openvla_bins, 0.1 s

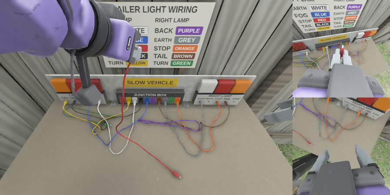R 409 44 398, -21 41 89, 84 -39 38, 80. L -32 -102 294, 34 -11 94, 91 30 -29, 12. Base. Head 0 46. Camera 621, 0 -69 -72

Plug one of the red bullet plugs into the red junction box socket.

128 128 128 128 128 128 217 111 137 138 124 121 123 0 128 128 128 128 128
